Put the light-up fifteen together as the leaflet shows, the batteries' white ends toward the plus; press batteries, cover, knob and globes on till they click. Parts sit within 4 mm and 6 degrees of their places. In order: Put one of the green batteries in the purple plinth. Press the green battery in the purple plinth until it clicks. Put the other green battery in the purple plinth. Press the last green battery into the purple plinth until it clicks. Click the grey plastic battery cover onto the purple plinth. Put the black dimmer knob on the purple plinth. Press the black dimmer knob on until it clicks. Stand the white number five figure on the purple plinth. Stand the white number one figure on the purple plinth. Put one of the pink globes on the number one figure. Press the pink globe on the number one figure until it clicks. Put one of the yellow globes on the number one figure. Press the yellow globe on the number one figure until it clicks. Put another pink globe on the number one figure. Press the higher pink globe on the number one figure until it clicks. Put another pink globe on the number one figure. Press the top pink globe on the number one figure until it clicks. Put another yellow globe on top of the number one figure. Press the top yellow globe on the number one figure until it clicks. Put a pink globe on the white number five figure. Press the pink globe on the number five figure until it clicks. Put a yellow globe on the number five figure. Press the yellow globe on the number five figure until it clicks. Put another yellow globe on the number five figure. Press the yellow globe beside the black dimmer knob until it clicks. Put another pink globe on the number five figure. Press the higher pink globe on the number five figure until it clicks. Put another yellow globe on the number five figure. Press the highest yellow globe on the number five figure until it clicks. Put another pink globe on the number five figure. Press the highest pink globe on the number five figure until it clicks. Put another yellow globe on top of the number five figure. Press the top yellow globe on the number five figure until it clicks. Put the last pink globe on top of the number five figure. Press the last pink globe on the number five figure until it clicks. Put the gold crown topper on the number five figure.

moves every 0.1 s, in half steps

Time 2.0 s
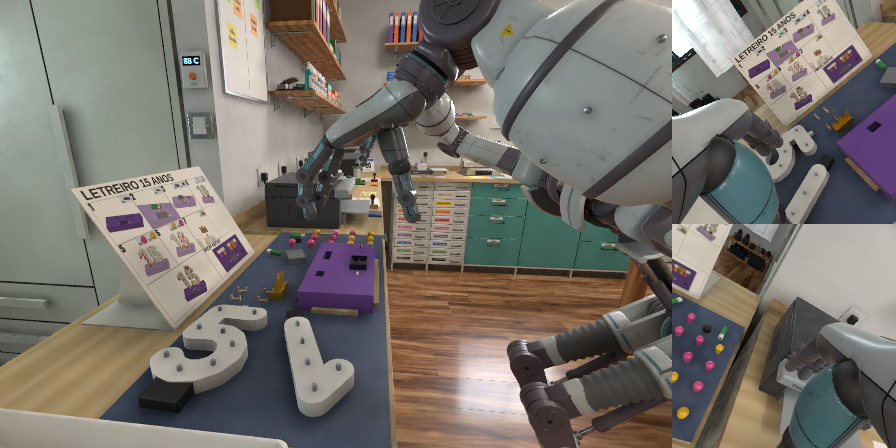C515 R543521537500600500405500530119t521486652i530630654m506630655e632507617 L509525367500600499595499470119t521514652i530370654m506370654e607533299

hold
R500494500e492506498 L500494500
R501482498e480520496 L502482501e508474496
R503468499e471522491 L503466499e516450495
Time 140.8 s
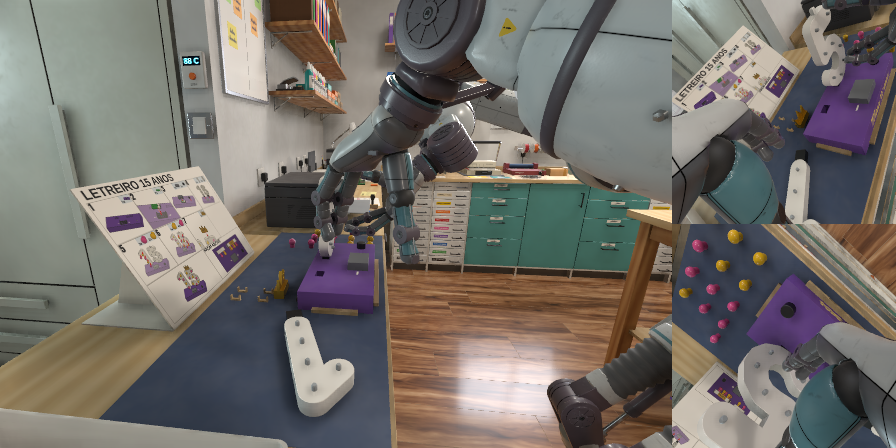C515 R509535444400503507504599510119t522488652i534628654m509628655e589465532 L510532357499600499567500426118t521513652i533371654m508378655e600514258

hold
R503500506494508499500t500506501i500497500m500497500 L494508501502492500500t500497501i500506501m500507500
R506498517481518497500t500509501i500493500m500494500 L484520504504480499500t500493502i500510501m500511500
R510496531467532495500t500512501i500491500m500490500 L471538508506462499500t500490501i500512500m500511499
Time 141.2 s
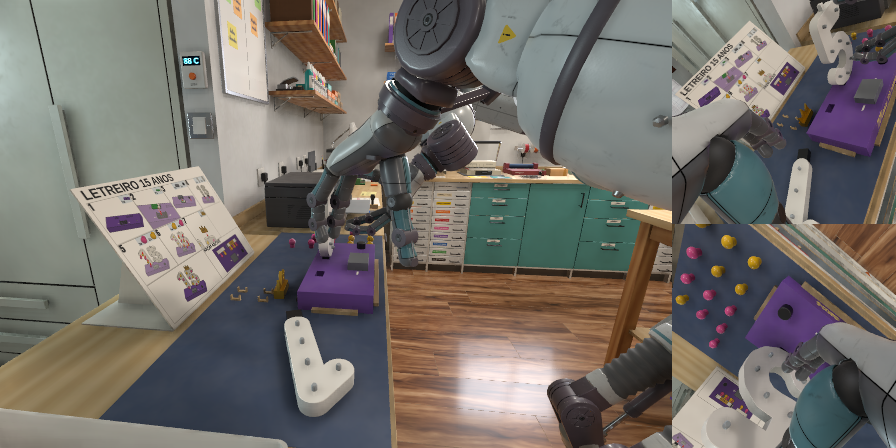C515 R509535446401505513506600503111t522493653i534624655m509625655e590466533 L509534357499600501572501430114t521511653i533377655m509377655e600514258

R514494544454546490500t499511500i500490500m500489500 L462552514506446499500t500489501i500511500m500508500
R515492552446556489500t499510500i500490500m500489500e524522539 L456562516508436501500t500490500i500510500m500509500
R516490554442558490500t500510500i500489500m500489500e530522542 L452562515510432501500t500490499i500510500m500510500
R516490554442558488500t500510500i500489500m500489500e535528548 L454562515510432501500t500490500i500511500m500511500
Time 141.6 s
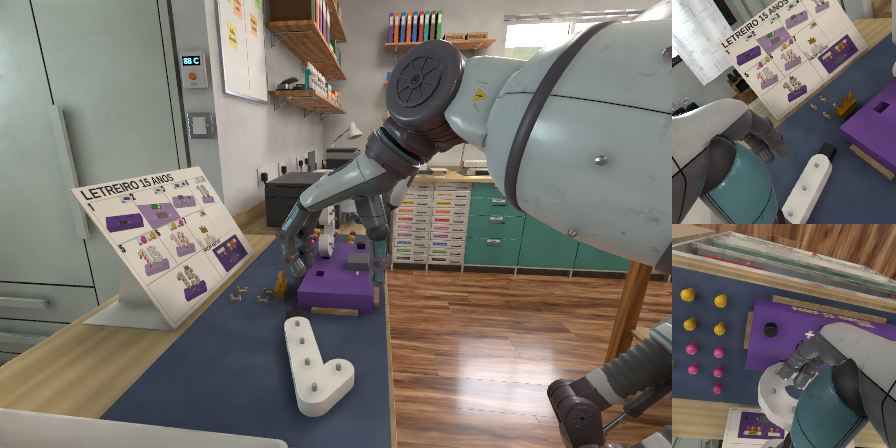C515 R513534456410520540507595469088t521505654i534613655m509613655e595471541 L501544360499600506593503462091t521499654i533389655m509387655e596519261

R514490557442558488500t500510500i500489500m500489500e539528549 L454562515508432501500t500490500i500511500m500511500
R510490559444558490500t500509500i500489500m500489500e546526554 L454568517506434501500t500490500i500510500m500511500
R510492559444558490500t500509500i500489500m500489500e550526554 L452576517506442501500t500490500i500505500m500505500
R511492561442558488500t500509500i500494500m500490500e556532557 L463574511504458501500t500492500i500504500m500505500
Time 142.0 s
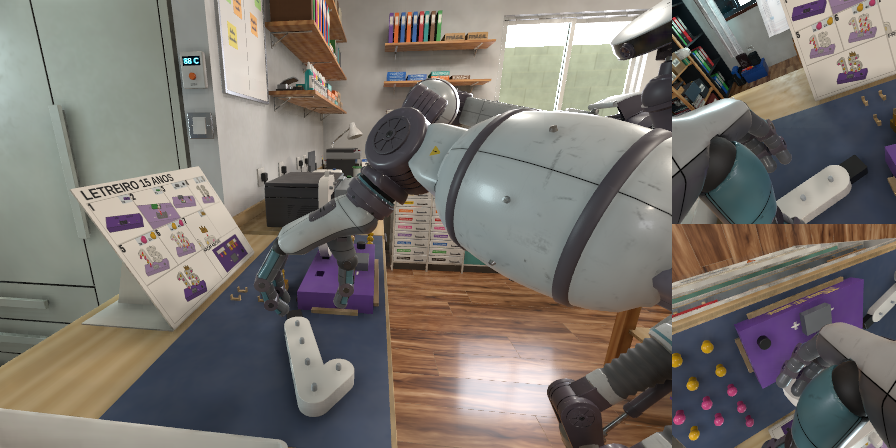C515 R518534470439552560489569429060t521517654i534597655m509598655e604477552 L489560364495599512599503515064t521485653i533402655m509401655e588527270

R511488561442558488500t500508500i500495500m500495500e563530558 L482558505500478502500i500505499m500504499
R513490563444556490500t500502500i500496500m500496500e566530555 L496534501t500502500i500501500m500501500
R515490563444556490500t500503500 Lt500499500m500501500
R513492565444558490500t500503499i500497499m500496499 Lt500492499i500502500m500503500
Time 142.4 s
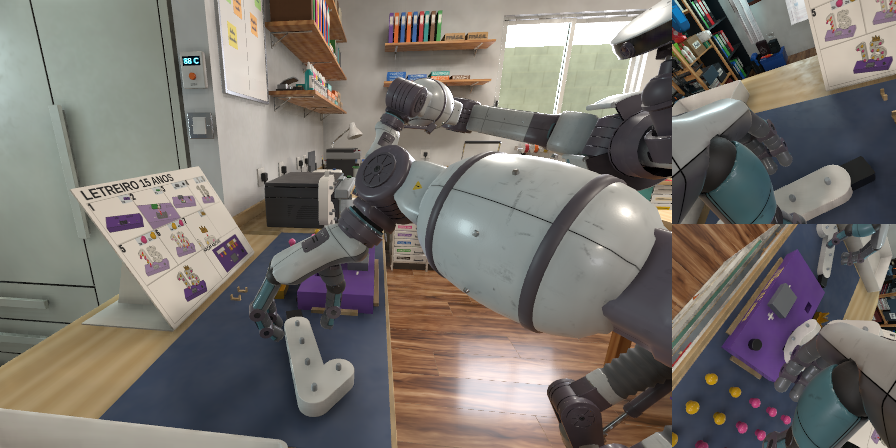C515 R522533483469581551460537416048t521524654i534591655m509591655e618484564 L487569364493599512597504525059t521483654i533404654m509403654e586530272

R512496571442558490500t500501500i500499500m500499500 L498500502500500500500t501481497i500509499m500509498
R515496575442558490500 L498502500t500499500i501500500m501500500
R520496582442556488500t500499500m500501500e599530547 Lt500506501
R521496576450550491500m500501500
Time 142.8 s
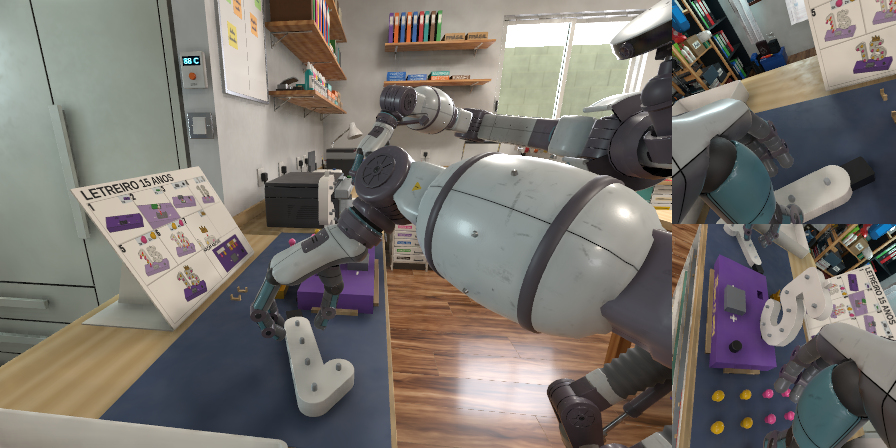C515 R526532498493598519428508431045t521525654i534590655m509590655e636491575 L487569364493599512597503525049t522476653i534406654m509406654e586530272

R517496562461540493500 Li500497500
R510498539475524495500
R502502516490510497500
hold
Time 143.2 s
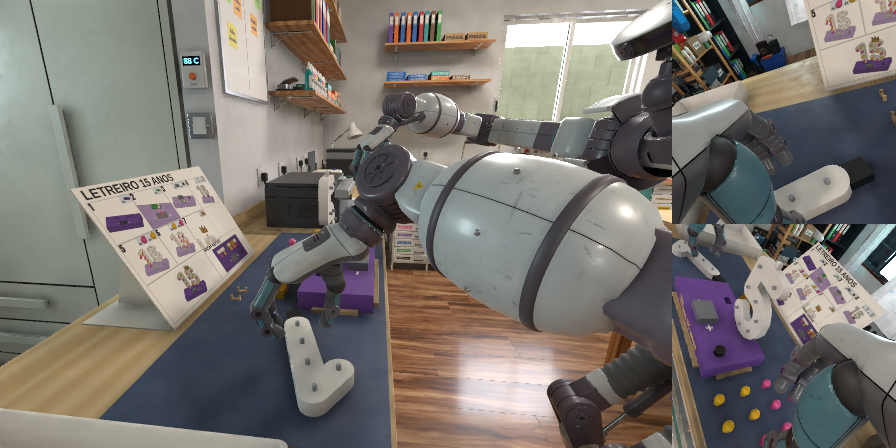C515 R529532507498600500415498447045t521525653i534590655m509591654e647495579 L487569365493599512597504525056t521480654i534404654m510404654e586531272

R500500498
hold
hold
hold
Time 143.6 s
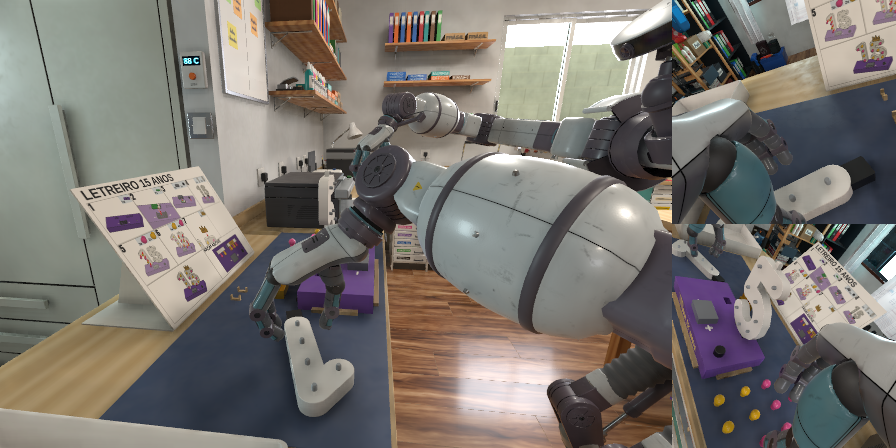C515 R529532506498600500415499447045t521525653i534590655m509591654e647495579 L487569364493599512597504525056t521480654i534404654m510404654e586531272

R500502500 L500498502
R500502500
hold
hold
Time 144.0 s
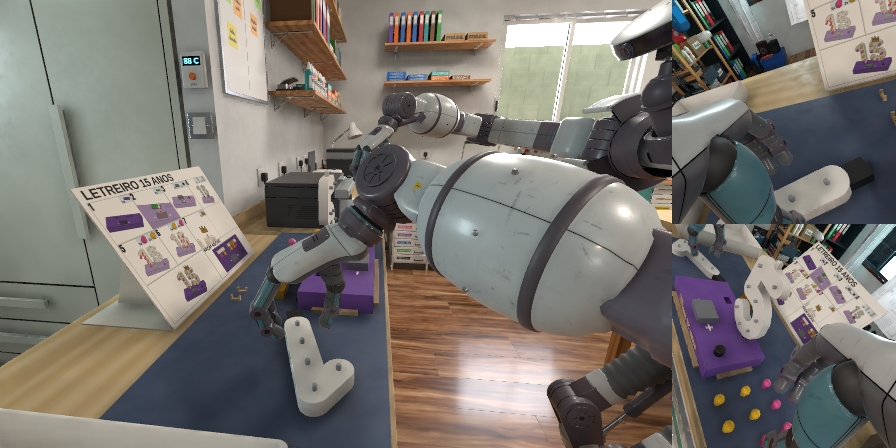C515 R529532507498600500415499447045t521525653i534590655m509591654e647495579 L487568365493599512597504525056t521480654i534404654m510404654e586530272

L500516498
L499530496500502498500
R500500500 L500536498
L500530500
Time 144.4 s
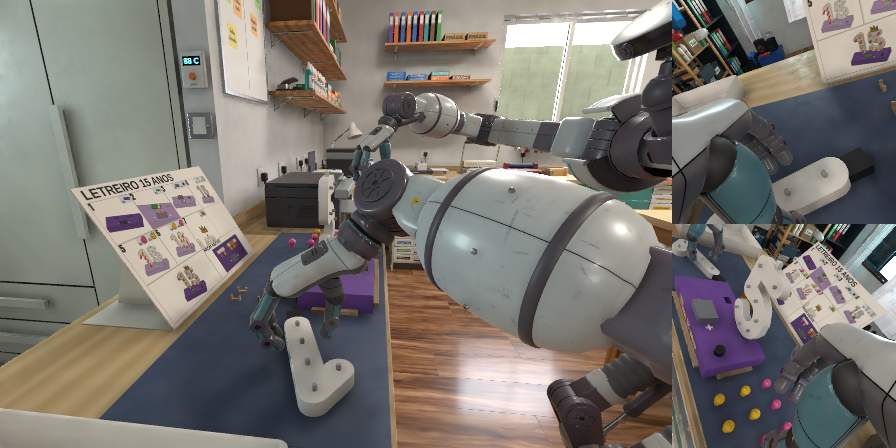C515 R529532507498600500415499447045t521525653i534590655m509591654e647495579 L487574364494599512597503524056t521480654i534404654m510404654e587532272

L500530500
L500526500e502502500
L500516500
hold
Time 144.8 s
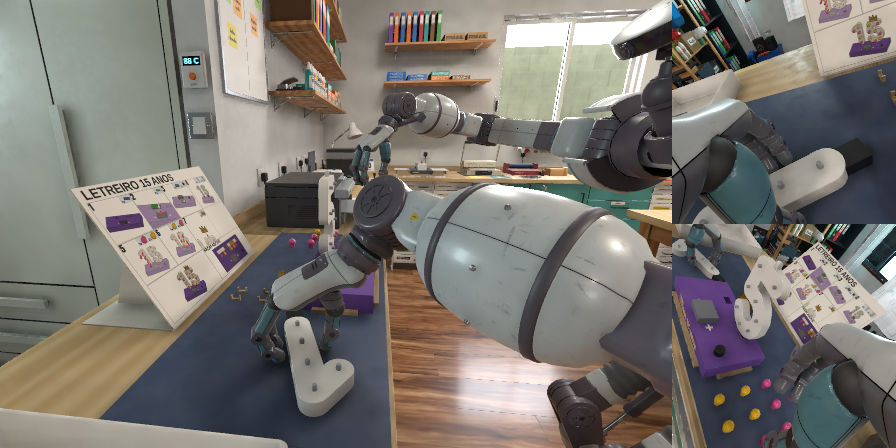C515 R529532507498600500415499447045t521525653i534590655m509591654e647495579 L487578364494599512597503524056t521480654i534404654m510404654e587533272

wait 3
L500502500
hold
hold
Lt500495499i500503500m499503500
Lt500493499i500505500m499505500
Lt500494500
Lt500496500i500505500m500505500
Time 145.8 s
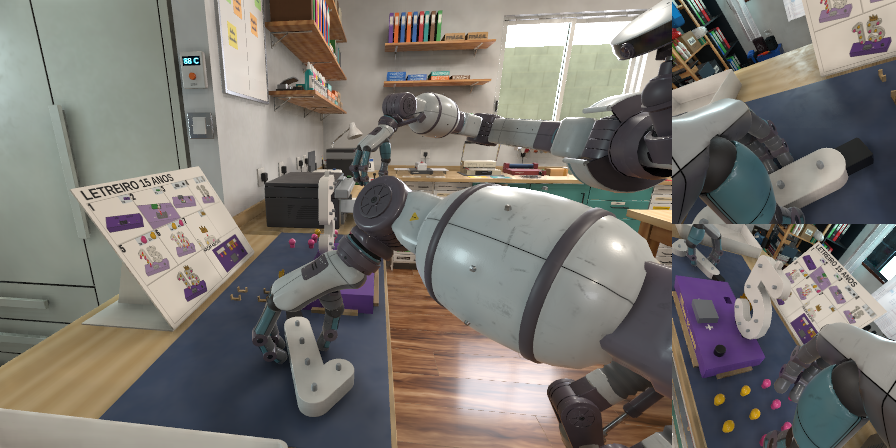C515 R529532507498600500415499447045t521525653i534590655m509591654e647495579 L487578364494599512597503524047t522475653i534408654m509408654e587533272

Lt500497500i500505500m500505500
Lt500497500m500505500
Lt500501500i500505500m500505500
Lt500498500i500501500m500501500
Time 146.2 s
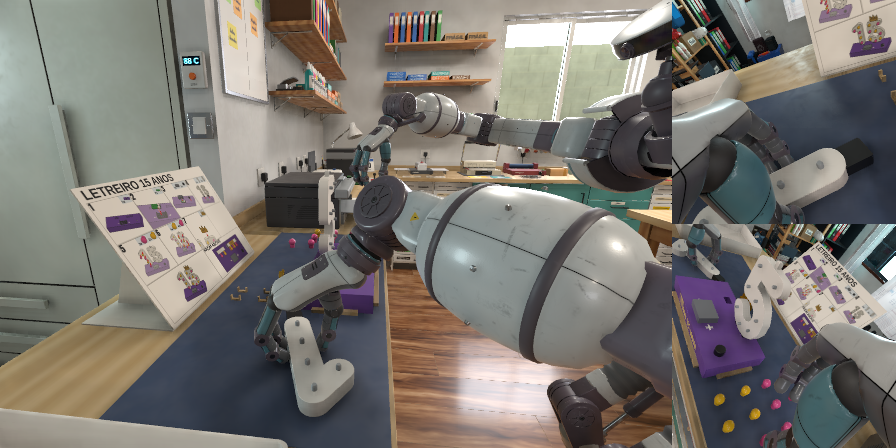C515 R529532507498600500415499447045t521525653i534590655m509591654e647495579 L487578364494599512597503524042t522474653i534412655m509412655e587533272

L500502500t500492498i499503499m500503498
Lt501484497i499505499m500505498
L500494500t501483497i499507499m500507498
L498480498i499508499m500507498
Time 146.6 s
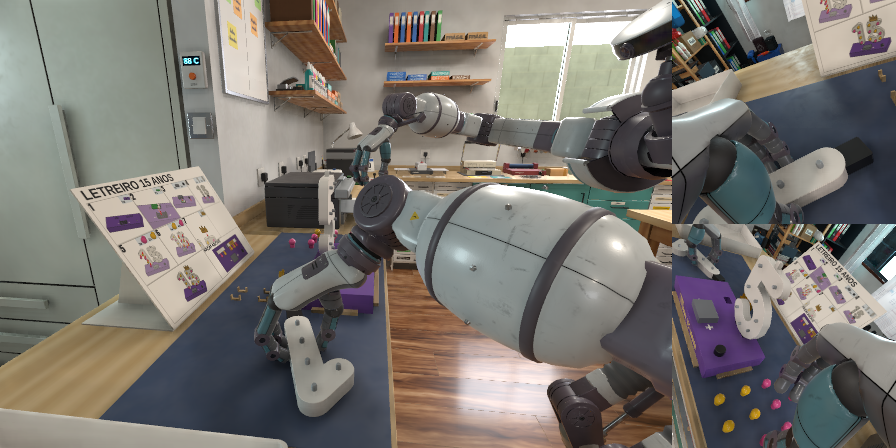C515 R529532507498600500415499447045t521525653i534590655m509591654e647495579 L487578364494599512597503524039t522471653i534412655m509412654e587533272

L500458502i499509498m500509498
L505436509497504505500t501485497
L514418524490512512500
L524412541482520519500e483472508
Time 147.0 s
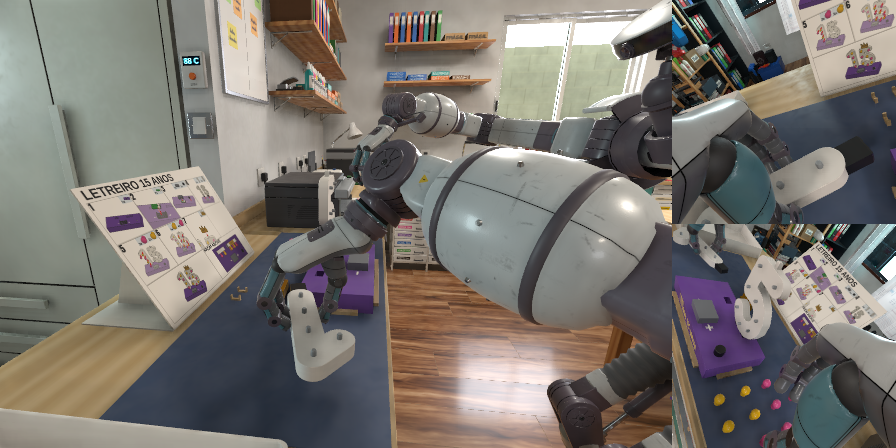C515 R529532506498600500415499447045t521525653i534590655m509591654e647495579 L488564367489599508598509518039t521472653i534413654m509413654e586530272

L532410556477526523500e479468511
L535414564472530528500e476470516
L536426568468536533500e476476519
L534450570465540535500e482488515
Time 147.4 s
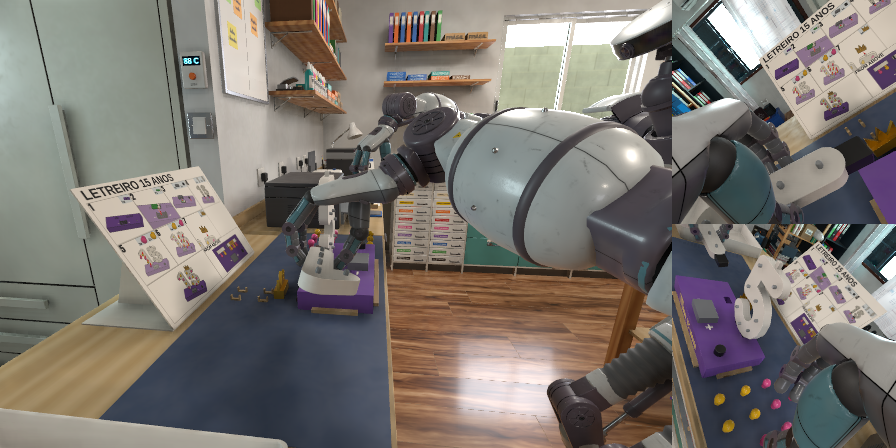C515 R529532507498600500415499447045t521525653i534590655m509591654e647495579 L495546380467594492594532489039t522472653i534413654m509413654e581524275

L532472570463542538500e484494516
L530490568463542538500
L525500565463542538500
L523504561463542538500
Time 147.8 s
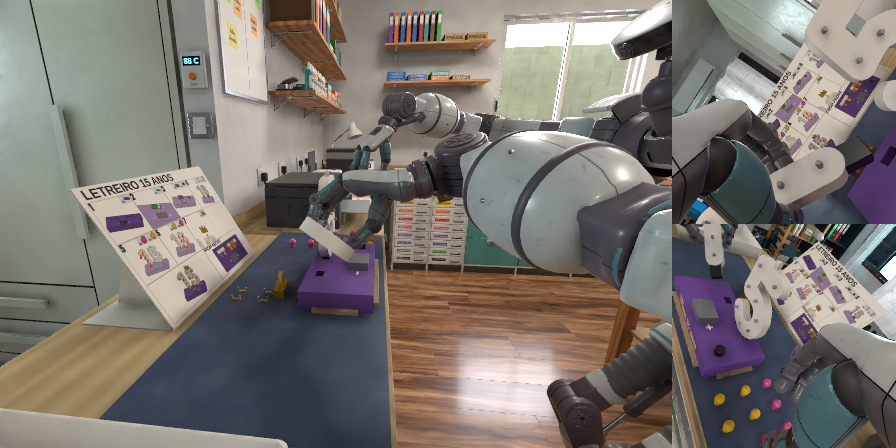C515 R529532507498600500415499447045t521525653i534590655m509591654e647495579 L499543394438576482573548451039t522472653i534413654m509413654e578524278

L518504556463544538500
L511502549463544538500e507500493
L504500544463544540500e510494488
L499498538463544540500e514492484
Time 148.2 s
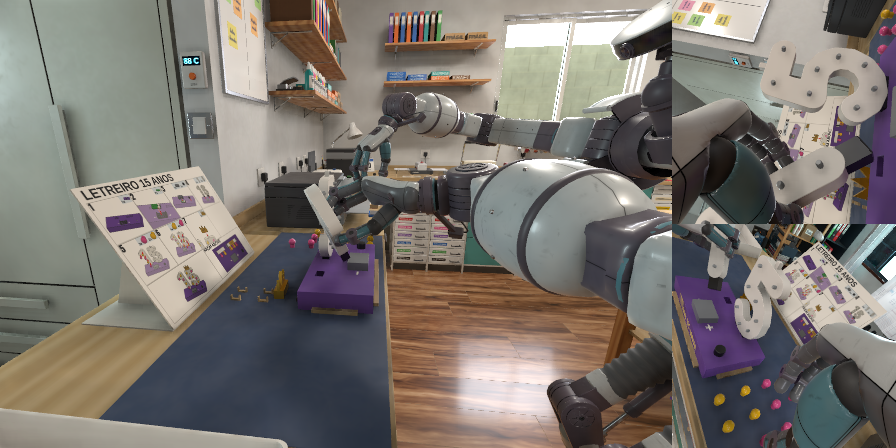C515 R529532507498600500415499447045t521525653i534590655m509591654e647495579 L501542405414550488538545420039t522472653i534413654m509413654e579525277

L493498535465542537500e514490482
L486496532465542537500e512486484
L480496529463544538500
L469498527463544538500
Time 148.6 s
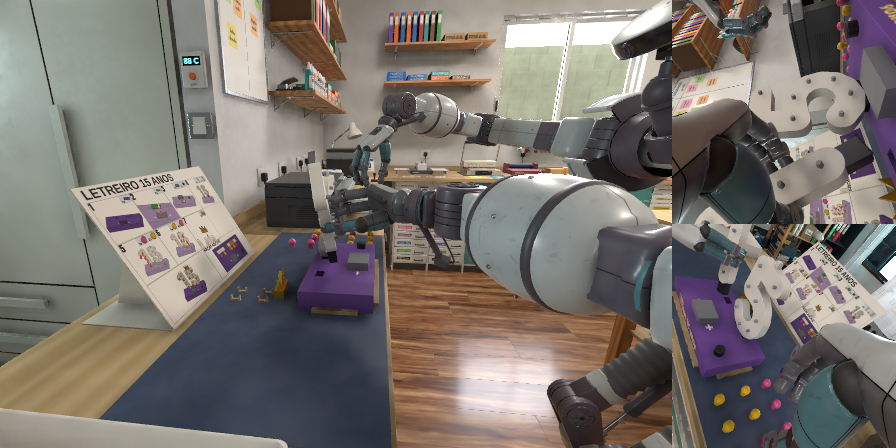C515 R529532507498600500415499447045t521525653i534590655m509591654e647495579 L497540414403523506500526403039t522472653i534413654m509413654e581522275

L471508520470536531500
L479522509484520516500
L490524501495508505500
hold
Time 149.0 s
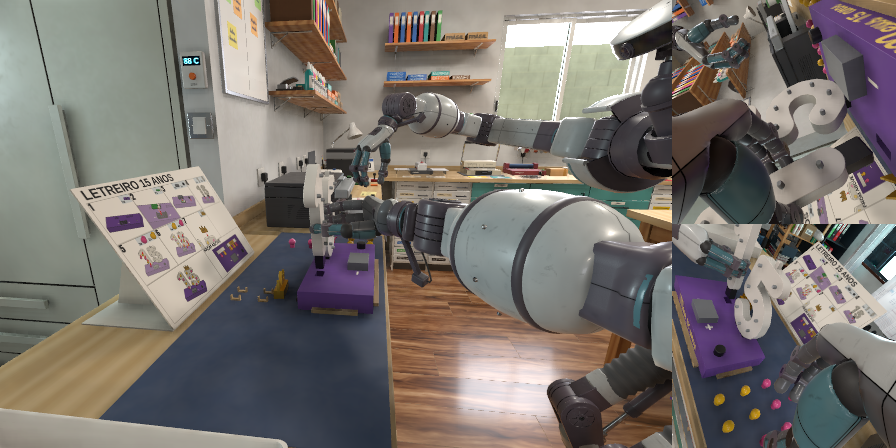C515 R529532507498600500415499447045t521525653i534590655m509591654e647495579 L494543416402513518484514402039t522472653i534413654m509413654e582523275

hold
hold
L500512498498500502500
L501524496497500507500
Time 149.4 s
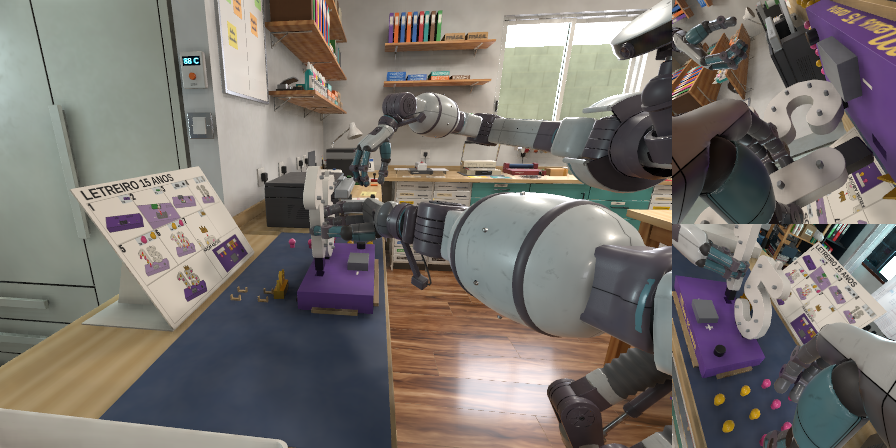C515 R529532507498600500415499447045t521525653i534590655m509591654e647495579 L494545416402512518484513402039t522472653i534413654m509413654e582524274

L501522496
L500514498
hold
hold
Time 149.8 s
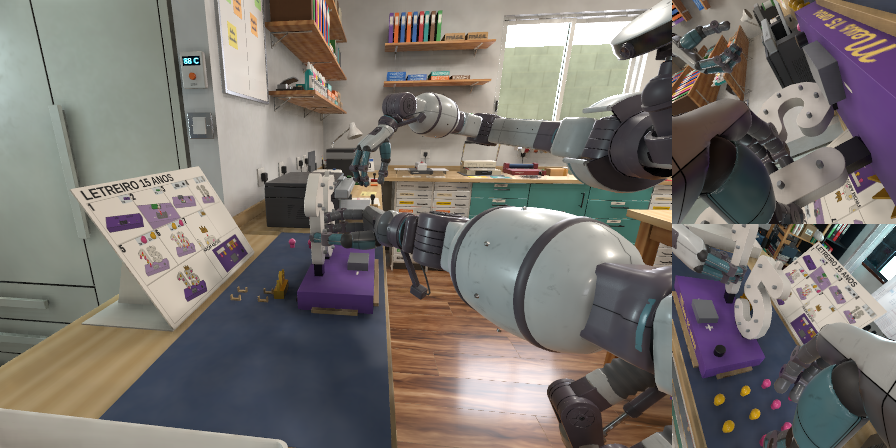C515 R529532507498600500415499447045t521525653i534590655m509591654e647495579 L494548416402511518484513402039t522472653i534413654m509413654e583528274

L500500498
L499500496
L499500496
L500500498
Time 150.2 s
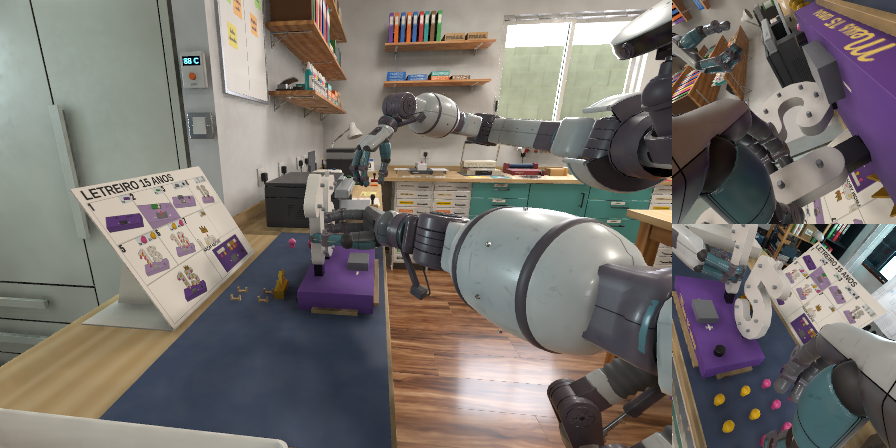C515 R529532507498600500415499447045t521525653i534590655m509591654e647495579 L494548415402511518484513402039t523472653i534413654m509413654e583528274

L500504502496498501500
L501506506492498501500
L502506512488500502500e482472513
L502506516486500502500e478464513
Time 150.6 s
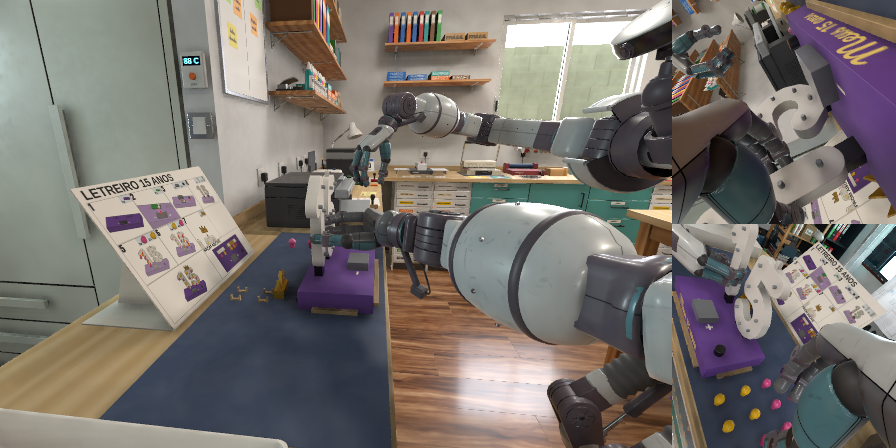C515 R529532507498600500415499447045t521525653i534590655m509591654e647495579 L494549417402510516484507401039t523472653i534413654m509413654e581525275

L503506518484500502500
L502508516484500500500t499483497i500507499m499507498
L501512508
L501518504
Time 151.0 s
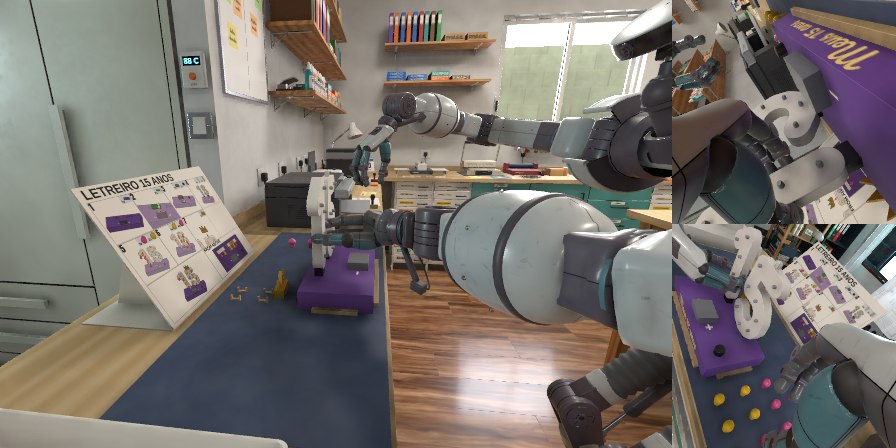C515 R529532507498600500415499447045t521525653i534590655m509591654e647495579 L494551419402511515484498401039t522472653i534412655m509413655e577519278

L500522500
L500518500
L500512500
hold
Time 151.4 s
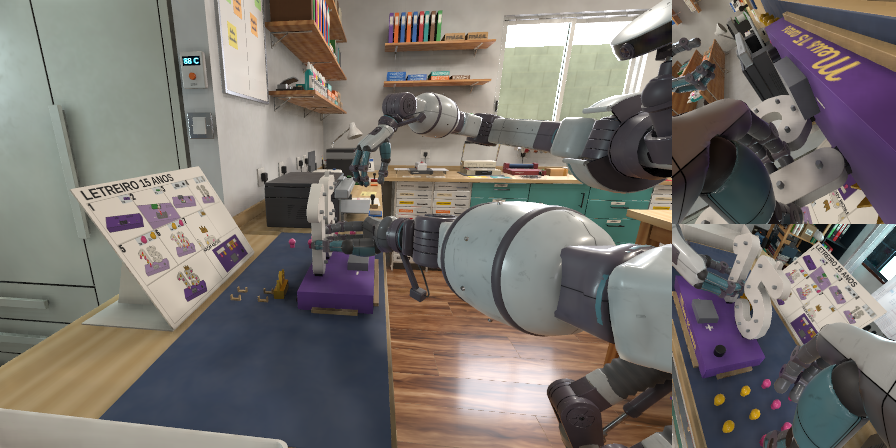C515 R529532507498600500415499447045t521525653i534590655m509591654e647495579 L494554419402511515484498401039t521472653i534412655m509413655e577522279

hold
Lt500492499i500504500m500504499
Lt501500500i500500501m500501500
Lt500501500i500499500m500499500
hold
Lt501500500i500499499m500499500
Lt500501500i500498500m500499500
Lt500505500i500495500m500495500
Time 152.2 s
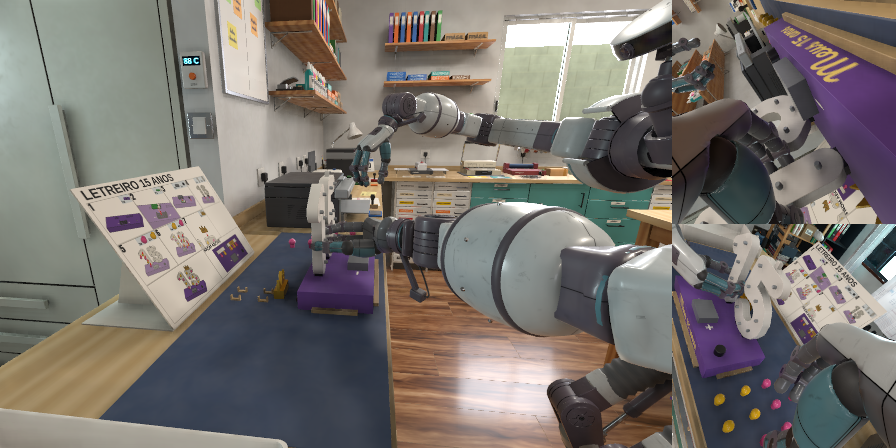C515 R529532507498600500415499447045t521525653i534590655m509591654e647495579 L494555419402511515484498401043t521474654i534410655m509411655e577522279

Lt500506500i500494500m500494500
Lt500504500i499497500
Lt500501500m500498500
hold
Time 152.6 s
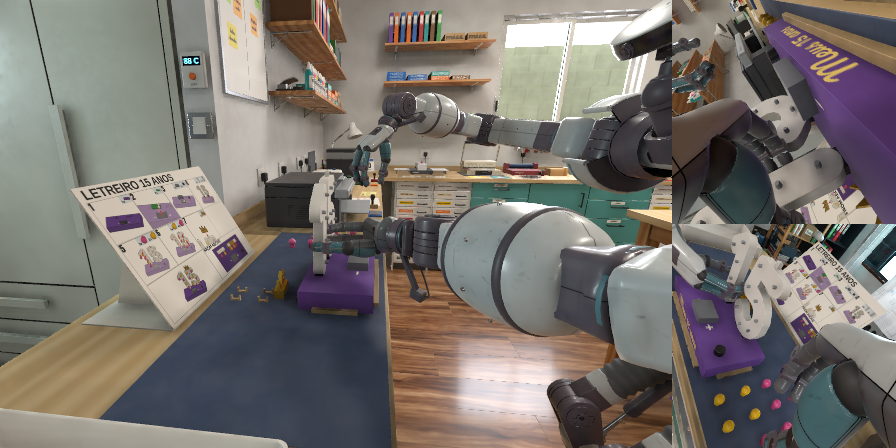C515 R529532507498600500415499447045t521525653i534590655m509591654e647495579 L494555419402511515484498401053t521479654i533406655m509405655e577522279

hold
L514498498
L536496495
L553494492
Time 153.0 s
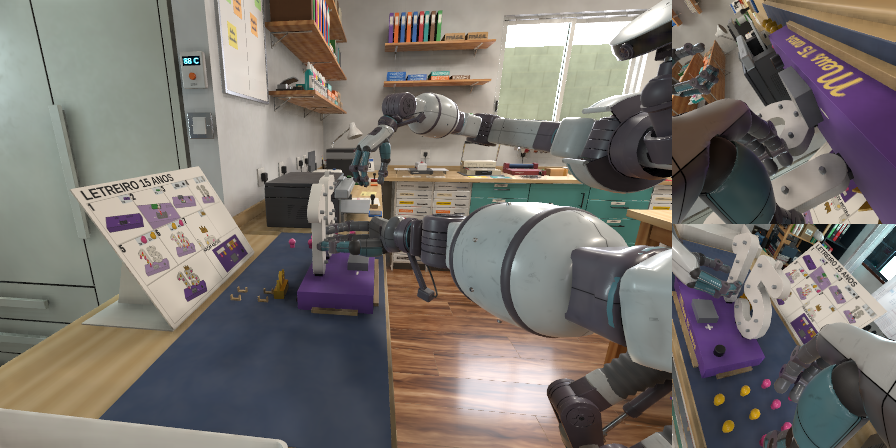C515 R529532507498600500415499447045t521525653i534590655m509591654e647495579 L499554419402511515484498401053t521479654i533406655m509405655e578522277

L557494490e518494481
L545496492e512492488
hold
hold
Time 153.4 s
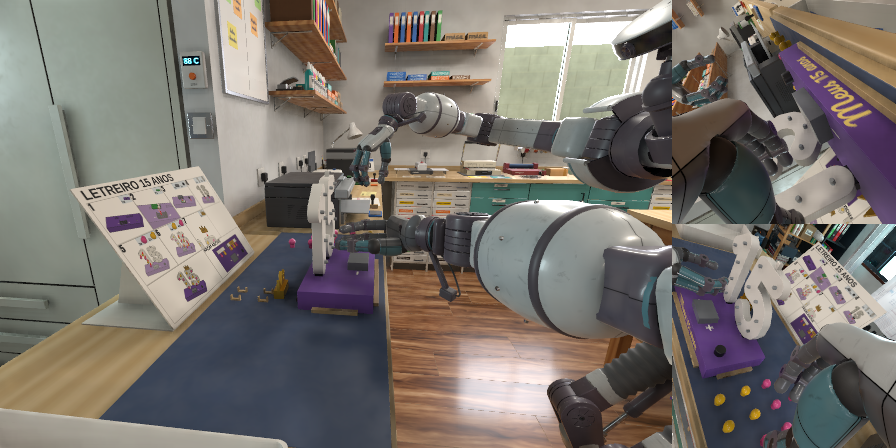C515 R529532507498600500415499447045t521525653i534590655m509591654e647495579 L507553417402511515484498401053t521479654i533406655m509405655e581521274

L498500500
hold
Rt500499500i500502500m500499500
Rt500491502i498512502m499490496
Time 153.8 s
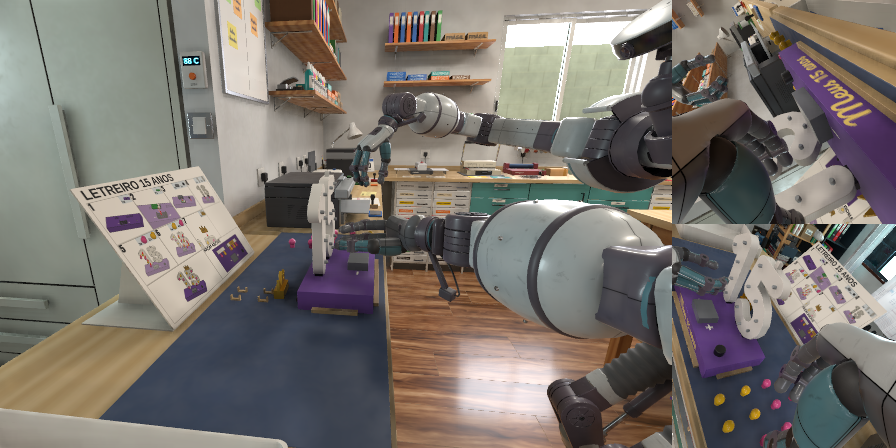C515 R529532507498600500415499447046t521525653i534591655m509590654e647495579 L507553417402511515484498401053t521479654i533406655m509405655e581521274

Rt500481502i495526502m498474475
Rt500470500i494531499m499466452
Rt500471497i492522497m501475446
Rt500479497i492514497m501490465
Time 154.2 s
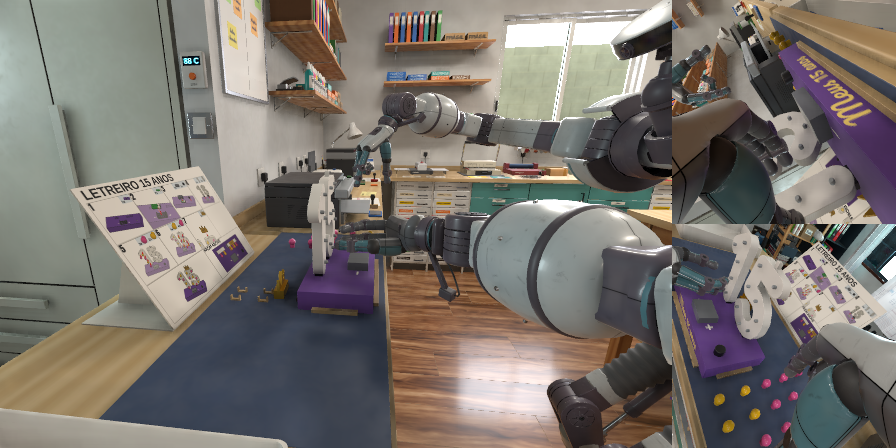C515 R529532507498600500415499447075t521493653i526623655m508555602e647495579 L507553417402511515484498401053t521479654i533406655m509405655e581521274

Ri494508498m501498488
Rm500500496
hold
R493506497498500498500t500507501i500491502 L502492500
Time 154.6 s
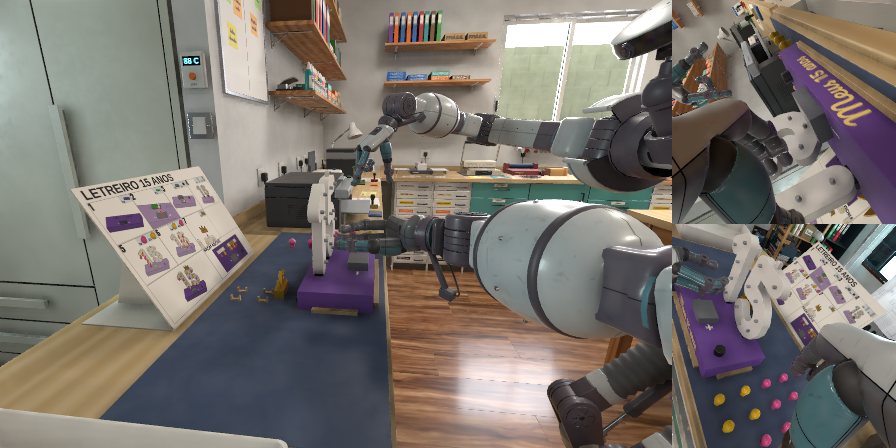C515 R529532507498600500415499447084t521487652i521628653m508554594e647495579 L507553417402511515484498401053t521479654i533406655m509405655e581521274

R476522489495498495500t500511501i500489501m500500499 L508466501503496493500
R454542478489496492500t500513501i500488501 L514432500508490485500
R429568468482496488500t500512500i500492499 L520394499511484476500e487418506
R410584462478494485500t500511500i500493499 L524372501514478468500e483396508
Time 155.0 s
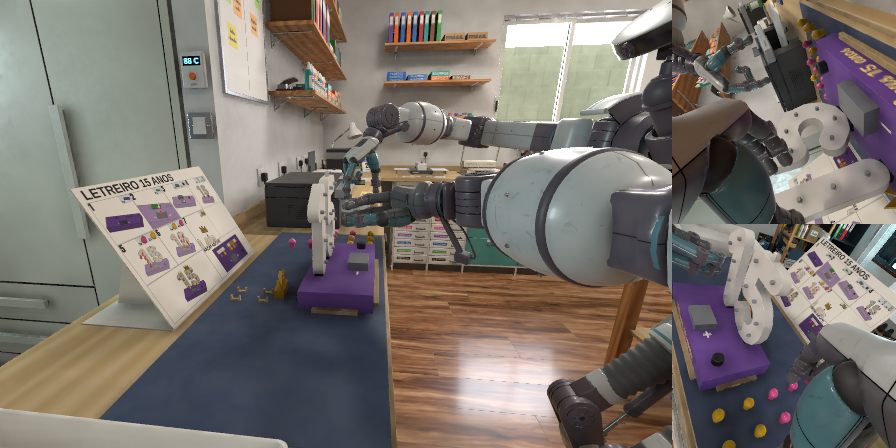C515 R518543501506599490417500444061t522502653i522613655m508554593e637497576 L510536417403523508493506400053t521479654i533406655m509405655e580512274

R405590457475492483500t500511500i500492500 L526370500516472459500e480392519
R405590457476494485500t500511500i500490500 L522388501521468451500e478406529
R414590460480496489500t500512500i500489500e408550448 L512426502526462442500e473426540
R428584466485496492500t500511500i500489500e427548452 L496460503527456436500e470444547
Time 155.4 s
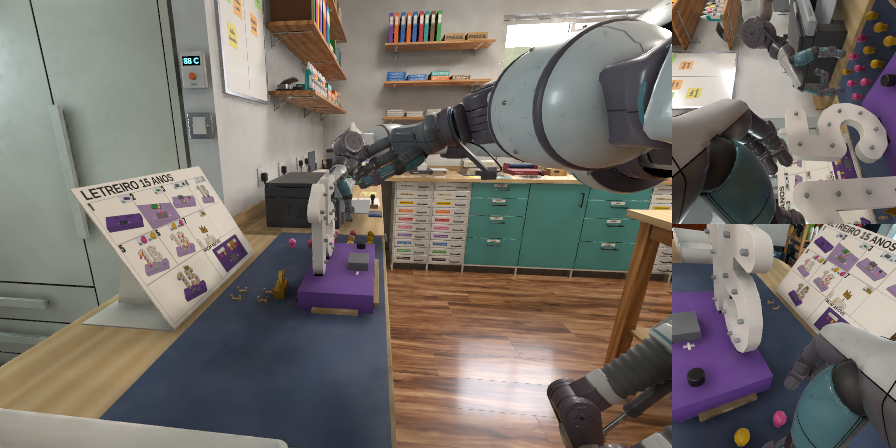C515 R499562491518595475420500440042t521516653i522601655m508554593e615507565 L514518416419557492523519405053t521479654i533406655m509405655e575492280

R457562480492498497500t500510500i500489500e460532471 L478476503529456435500e469458549
R485542494t500509500i501489500 L460482506529456435500e469470549
R500516500t500509500i501489500 L441478508529456435500e467476551
Rt500509500i500494500 L419472510529456437500e464478560
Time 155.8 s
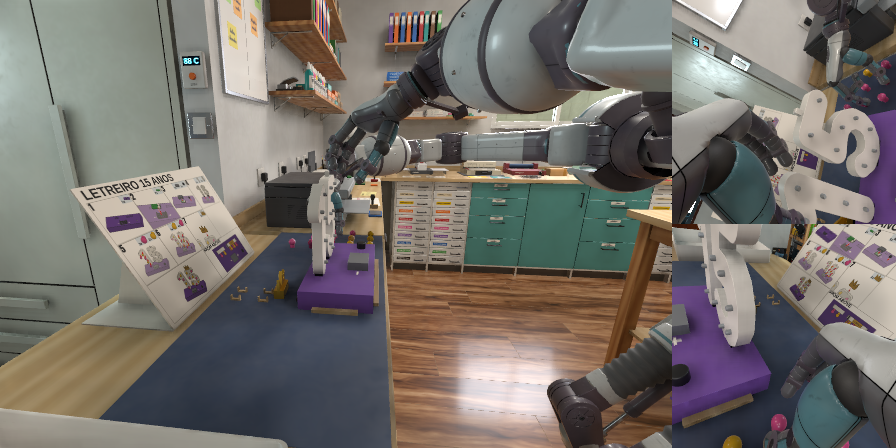C515 R496569489519594473420499440024t521527653i523588655m508554593e610511561 L506515417459590487562517423053t521479654i533406655m509405655e569485290

Rt500507500i500495500 L393474511528458438500e461488564
Rt500502500i500496500 L382476511526462444500e458496573
Rt500499500i500499500 L396478511520470459500e466498561
Rt501504499i501494499m500500499 L428484506513482476500e478498544
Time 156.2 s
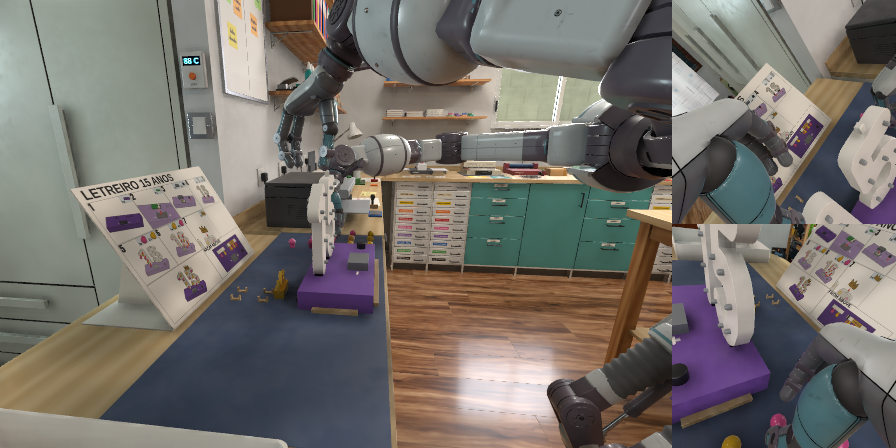C515 R495569489519594473420499440019t521530653i523585655m508554593e610511561 L485511420498600498582501443053t521479654i533406655m509405655e560483305

R502496500t500501500i500499500m500501500 L466490503505492491500
Rt500503499i500496499m500500499
Rt500498500i500502500m500500501
Rt500500501i500502500
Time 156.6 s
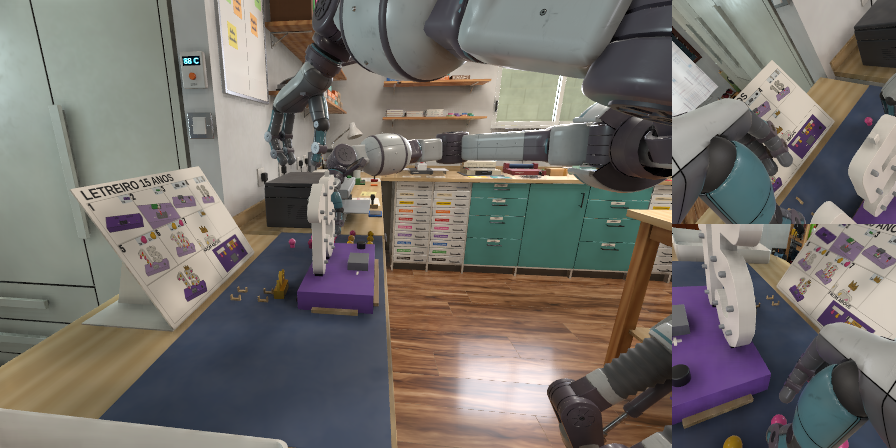C515 R496569489519594473420499440016t522532652i523582654m508554593e610511561 L483510420500600499584500445053t521479654i533406655m509405655e559483308

Rt500500501i500502501
hold
R498502500 L498502500
hold
hold
